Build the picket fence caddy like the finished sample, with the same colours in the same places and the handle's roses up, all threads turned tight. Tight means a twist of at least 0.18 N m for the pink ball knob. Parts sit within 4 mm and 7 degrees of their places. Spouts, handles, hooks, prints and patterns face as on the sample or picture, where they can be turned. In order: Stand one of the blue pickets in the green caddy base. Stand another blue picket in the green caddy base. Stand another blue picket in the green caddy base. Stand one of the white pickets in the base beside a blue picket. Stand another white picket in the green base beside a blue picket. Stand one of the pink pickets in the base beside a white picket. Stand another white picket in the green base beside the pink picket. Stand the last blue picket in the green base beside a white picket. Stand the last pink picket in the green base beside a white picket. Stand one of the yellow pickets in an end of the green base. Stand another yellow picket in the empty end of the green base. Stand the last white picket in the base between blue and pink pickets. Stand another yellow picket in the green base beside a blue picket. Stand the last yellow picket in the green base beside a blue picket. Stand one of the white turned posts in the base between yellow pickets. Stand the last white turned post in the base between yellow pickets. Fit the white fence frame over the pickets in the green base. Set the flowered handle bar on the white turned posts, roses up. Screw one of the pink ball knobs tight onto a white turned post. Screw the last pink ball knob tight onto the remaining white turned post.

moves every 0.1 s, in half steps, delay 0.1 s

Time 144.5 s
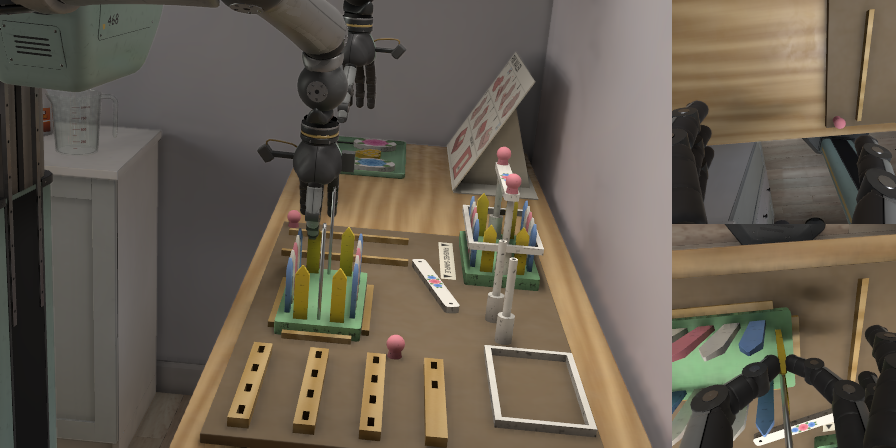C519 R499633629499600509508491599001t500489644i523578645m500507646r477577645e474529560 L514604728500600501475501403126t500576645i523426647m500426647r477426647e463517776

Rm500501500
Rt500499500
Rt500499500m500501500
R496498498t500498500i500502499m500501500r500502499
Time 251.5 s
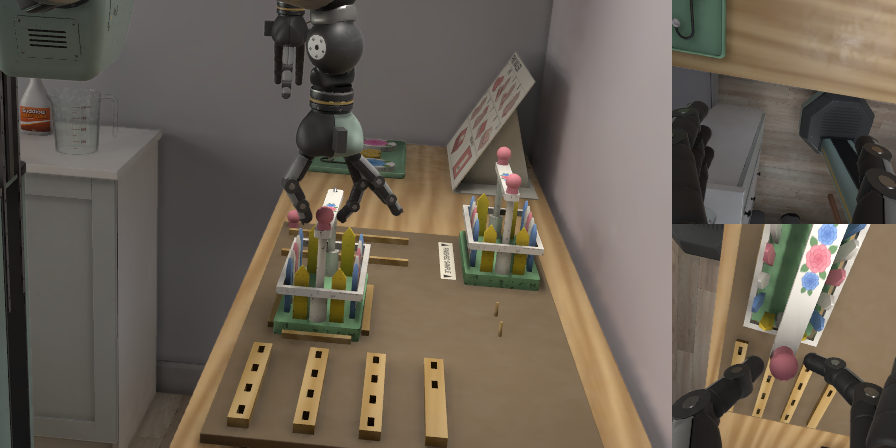C519 R502612582500600501594499535035t500472645i523600631m500526646r477600632e447519538 L481604775500600501501501400126t500576645i523426647m500426647r477426647e419517809

R498498499
Rr500501499
hold
Rt500501500i500503498m500499500
R498498499500502500500t500505500m500496500
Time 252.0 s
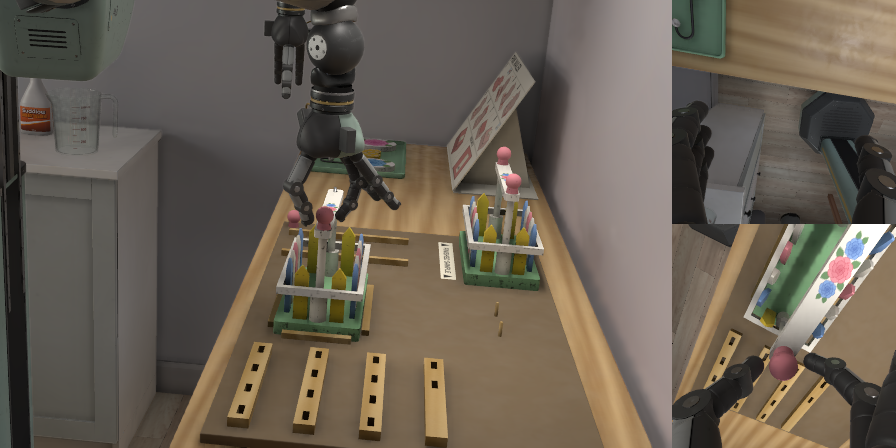C519 R502612582500600501587499550035t500472645i523600632m500526646r477601631e447519538 L481604775500600501501501400126t500576645i523426647m500426647r477426647e419517809

R498498499500504500500
R498498499500506500500m500496500
R498498499500506500500t500504500m500496500
R498498499500506500500t500504500m500496500
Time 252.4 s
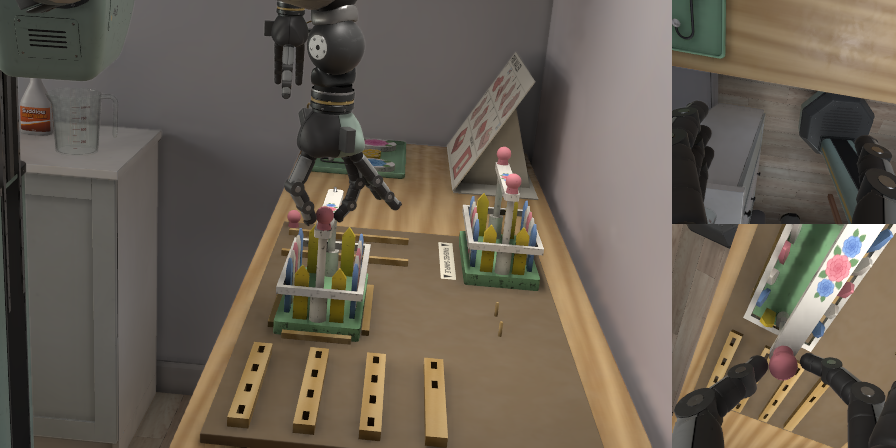C519 R502612582500600501588500547028t500477645i523602629m500522646r477601631e447519539 L481604775500600501501501400126t500576645i523426647m500426647r477426647e419517809

R498498499500508500500t500504500m500496500
R498498499501510498500t500499500m500496500
R498500499501512498500t500505498i500499501m500492497r500501499e501494503
R498500499500518500500t500518493i500495504m500474488r500499501
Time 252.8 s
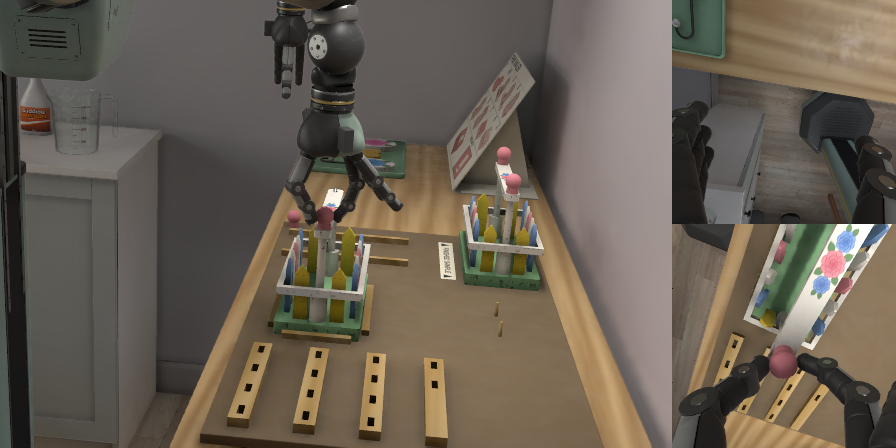C519 R503611582500600501591499542023t500479645i523602629m500519647r477601631e447520538 L481604775500600501501501400126t500576645i523426647m500426647r477426647e419517809

R498498499500524500500t500529486i500494505m500461476r500496503
R498498499500526500500t500531483i500494505m500458472r500493505
R498496499500526500500t500532483i500494505m500458472r500493505
R498496499500526500500t500531484i500494505r500493505
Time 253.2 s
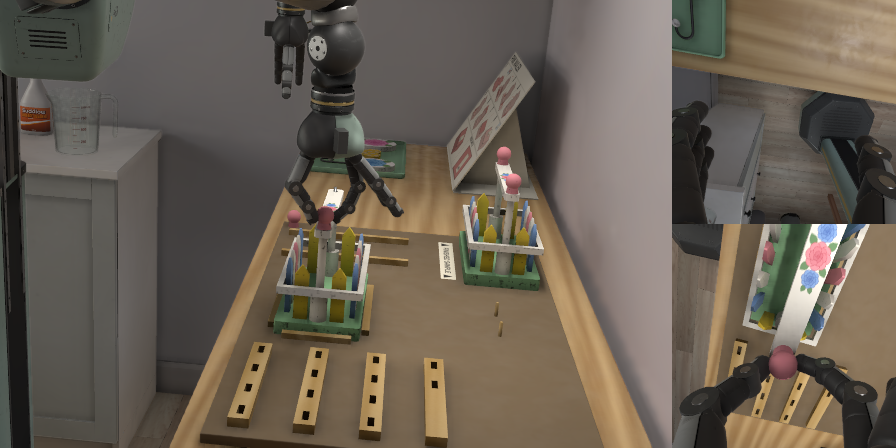C519 R503612582500600501596499527017t500481644i523597633m500516645r477596634e447519538 L481604775500600501501501400126t500576645i523426647m500426647r477426647e419518809

R498496499500526500500t500530484i500493505r500493504
R497496501500520500500i500493504r500493504
R497496501500514500500i500495503r500493504
R498498499500510500500i500494503r500493504
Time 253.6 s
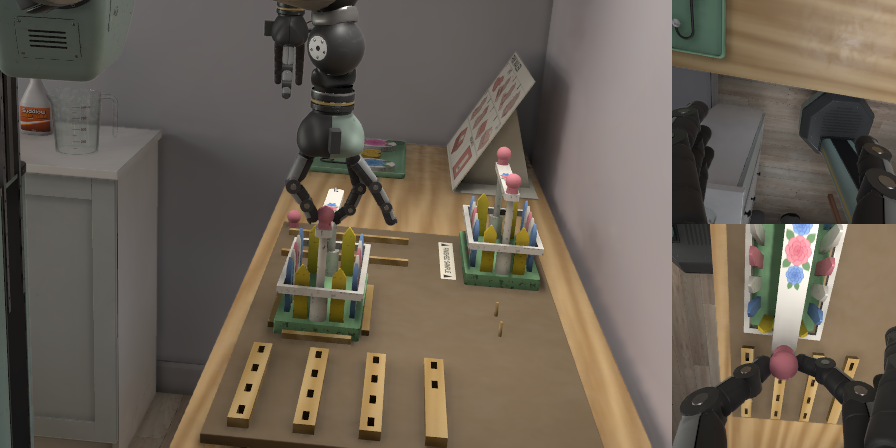C519 R503612582500600501599500510017t500482644i523589639m500516645r477588640e447520538 L481604775500600501501501400126t500576645i523426647m500426647r477426647e419518809

R498498499500508500500i500493504r500493504
R498496499500510500500r500494503
R497496501500510500500i500495503
R498498499500510500500
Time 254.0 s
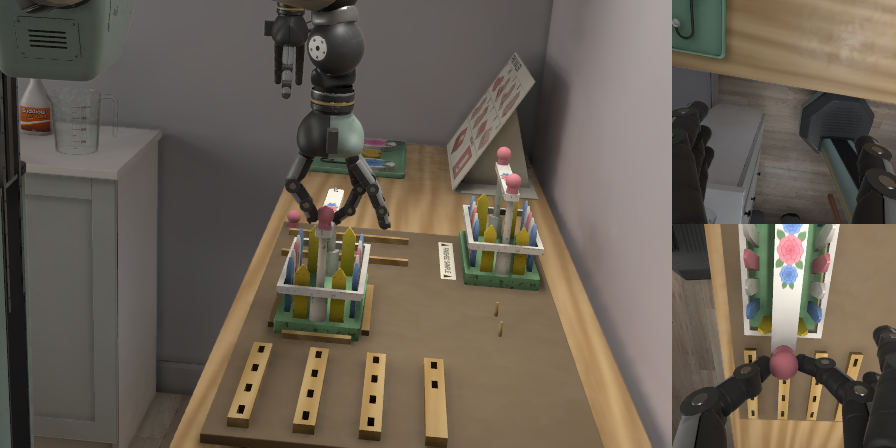C519 R503612582500600501600500504017t500482644i523582643m500516645r477580644e447520538 L481604775500600501501501400126t500576645i523426647m500426647r477426647e419518809

R498498499500510500500
R498496499500510500500
R497496501500510500500
R497498501500510500500
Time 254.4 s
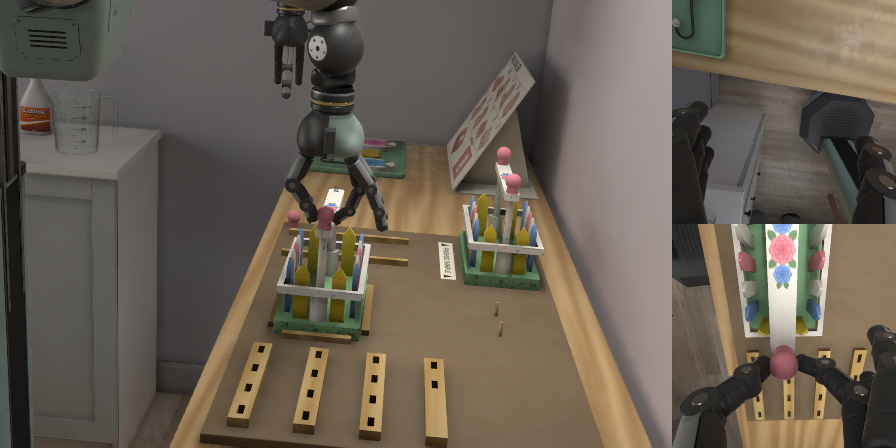C519 R503612582500600501600500497017t500482644i523580645m500516645r477579645e447520538 L481604775500600501501501400126t500576645i523426647m500426647r477426647e419518809

R498498499500510500500
R498496499500510500500
R498496499500510500500
R497496501500508500500
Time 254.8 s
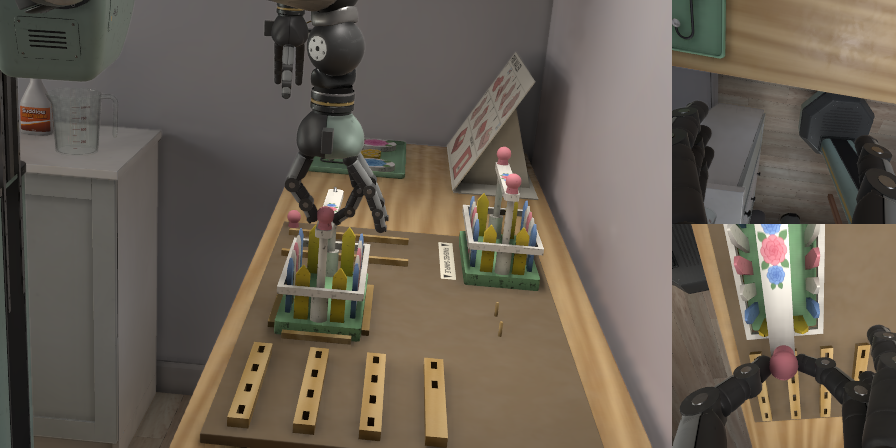C519 R503612582500600501600500491017t500482644i523580645m500516645r477579645e447521538 L481604775500600501501501400126t500576645i523426647m500426647r477426647e419518809

R497496501500508500500
R497496501500510500500
R498498499500510500500
R498498499500516500500
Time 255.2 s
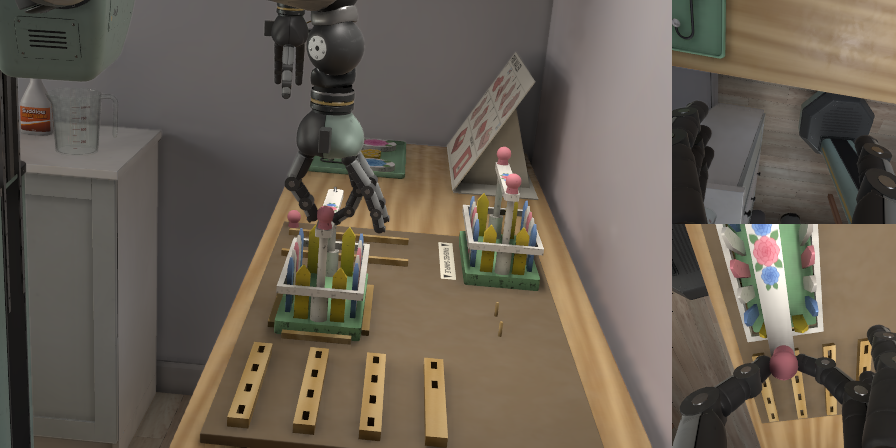C519 R503612582501600501599500484017t500482644i523580645m500516645r477579645e447521538 L481604775500600501501501400126t500576645i523426647m500426647r477426647e419518809

R498496499500524500500e504494505
R497496501500526500500
R497496501500526500500
R496498500502522501500t500527486i500500499m500461476r500499501
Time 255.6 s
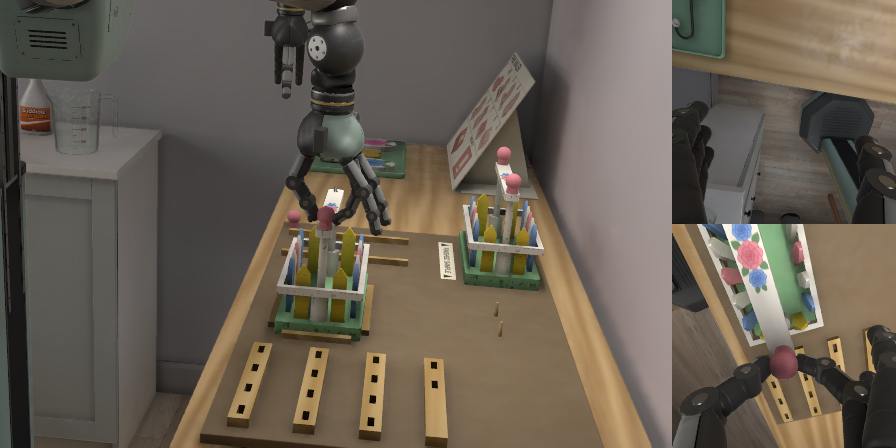C519 R503612582501600501595499469017t500482644i523580645m500516645r477579645e447520538 L481604775500600501501501400126t500576645i523426647m500426647r477426647e419518809

R498498499502518501500t500530484m500457472
Rr500499500
Ri500499501
R497496501
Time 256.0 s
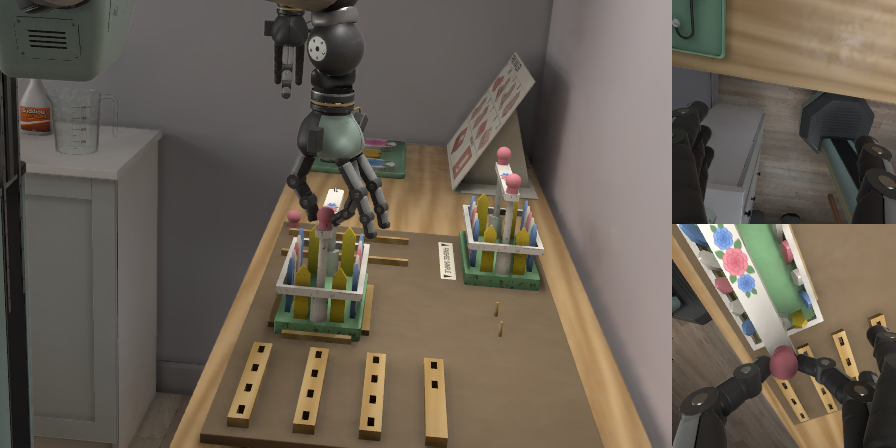C519 R503612582500600501591500458017t500482644i523579644m500516645r477578645e447521538 L481604775500600501501501400126t500576645i523426647m500426647r477426647e419518809

hold
hold
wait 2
R497494501
hold
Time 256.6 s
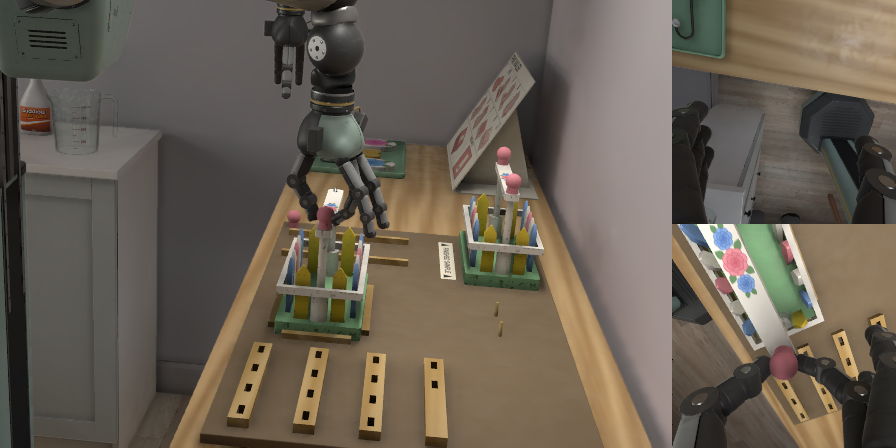C519 R503612582500600501591500458017t500482644i523578646m500516645r477577645e447521538 L481604775500600501501501400126t500576645i523426647m500426647r477426647e419518809

hold
R498496499
hold
Rt500520491m500470484
R498498499500498500500t500505499m500492498
R497498501500496500500t500499500m500500501
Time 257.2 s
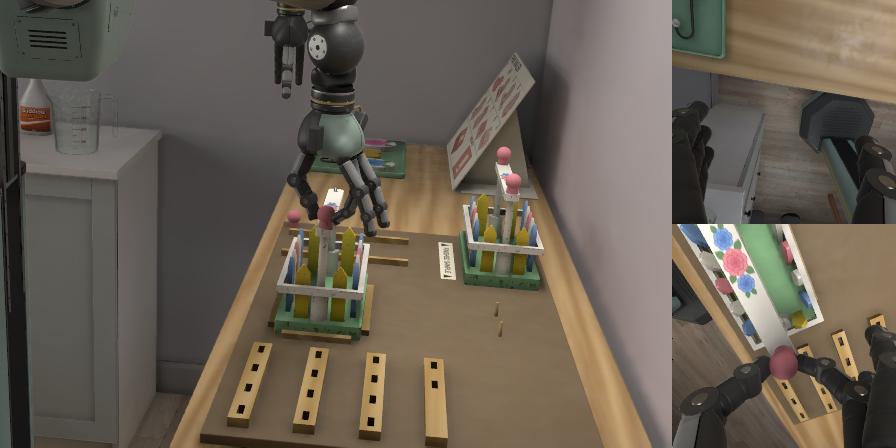C519 R503611582500600501591500458017t500481644i523578646m500516645r477577645e447521538 L481604775500600501501501400126t500576645i523426647m500426647r477426647e419518809

R497496501500496500500m500501500
R497496501500496500500t500500499
R497498501500494500500t500500499m500500499
R497498501500494500500t500497499m500502499
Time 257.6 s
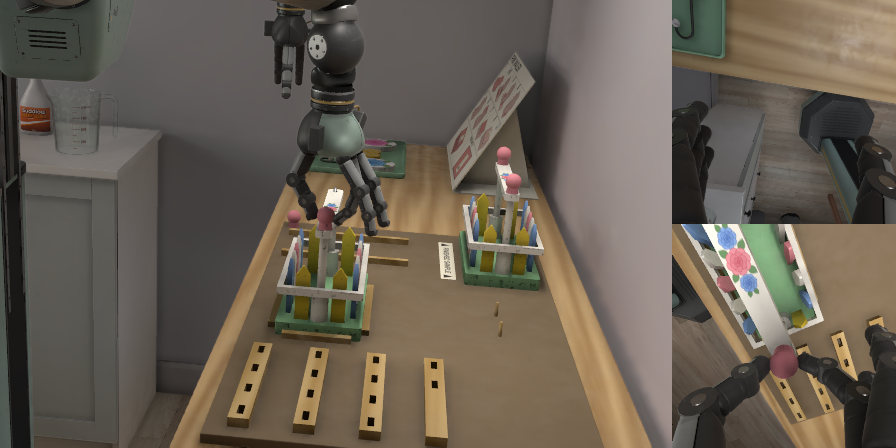C519 R503611582501600501592500460023t500479644i523578646m500519647r477577645e447521538 L481604775500600501501501400126t500576645i523426647m500426647r477426647e419518809

R498498499500496500500t500494500i500510494m500505499r500510495
R498498499500484500500t500493501i500514492m500506500r500514492
R498498499500450500500t500496501i500514492r500518490
R497500501500422500500i500515490m500502501r500515490e504490505
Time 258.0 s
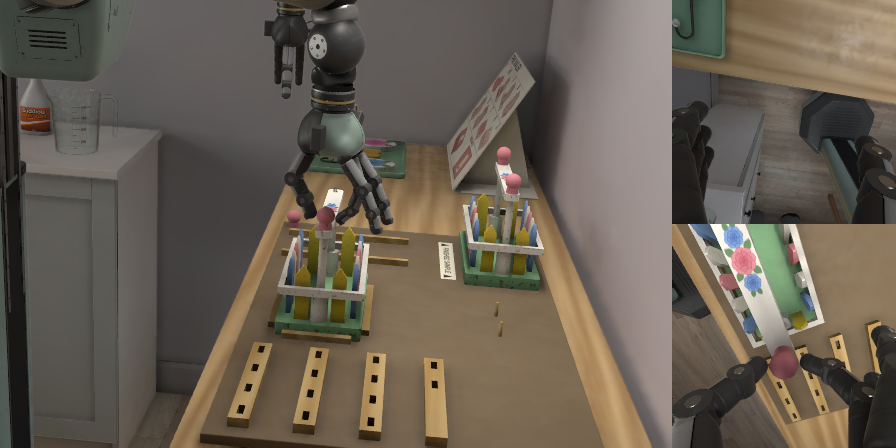C519 R503611582500600501594500467031t500475644i523585642m500523646r477585641e447521538 L481604775500600501501501400126t500576645i523426647m500426647r477426647e419518809

R497500501500422500500i500511491r500511492
R497498501498440499500i500508493r500506495
R498498499500468500500r500504496
R498498499500490500500r500504496
